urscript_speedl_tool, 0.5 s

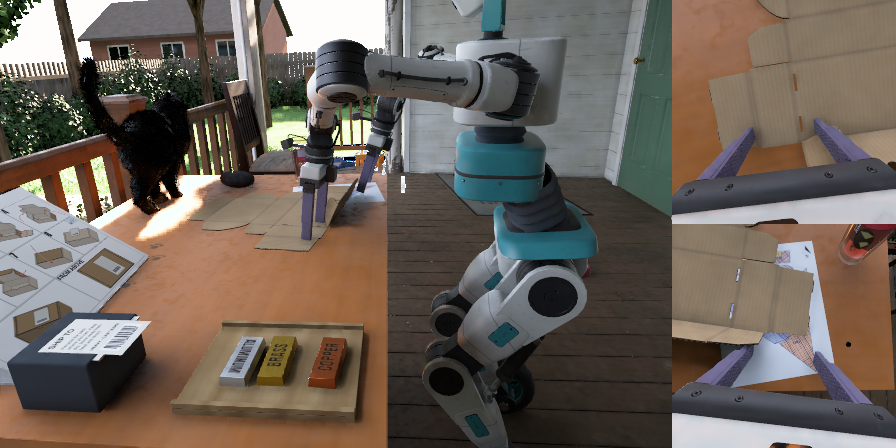R 74 386 1402, -30 95 7, 24 0 97, 110. L -74 397 1063, -13 99 3, 24 0 97, 109. Base. Camera 413, -2 35 94, 100 5 0

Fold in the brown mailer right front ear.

speedl(in_tool([0.099, -0.022, 0.034, 0.01, -0.09, -0.01]), a=5) # right
rq_move(36) # right
speedl(in_tool([0.000, 0.000, 0.000, 0.00, 0.00, 0.00]), a=5) # left
rq_move(37) # left
set_base([0.000, 0.000, 0.000])
